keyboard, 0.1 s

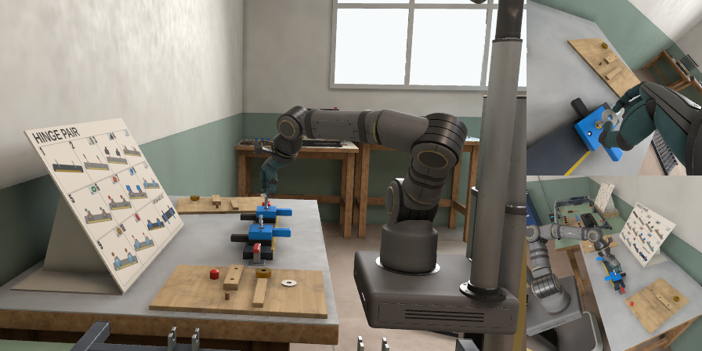R 13 249 1175, -10 99 -3, -27 0 96, 11, tips 14 22 91, 15 54 92, 5 37 55. Base. Camera 327, 0 17 99, 100 -2 0

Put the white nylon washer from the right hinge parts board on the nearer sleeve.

> d1 f2 x11
